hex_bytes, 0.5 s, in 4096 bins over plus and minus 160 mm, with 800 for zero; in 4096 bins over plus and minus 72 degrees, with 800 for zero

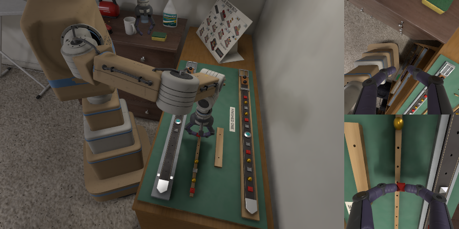R 145 715 493, 0 100 0, -98 0 20, 13, tips 0 -17 129, 0 13 130. L -126 544 1061, 0 100 0, 95 0 31, 25, tips 0 21 146, 0 -20 147. Base. Camera 757, 3 76 65, 100 -4 0

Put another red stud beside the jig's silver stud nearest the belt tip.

921C1F7C9800800800FFF8008008008008008007FE7FC7FE800800800CD8800800800800800800800800800
